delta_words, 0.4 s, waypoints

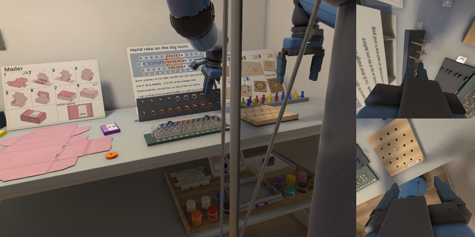R 374 87 649, 1 99 14, 100 0 -2, 94. L 116 147 885, -17 91 39, 22 42 -88, 12. Base. Camera 250, -2 28 96, 100 8 0

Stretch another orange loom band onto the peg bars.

R right 0 L left 2 down 5 away 2 tipaway 0 B500500500
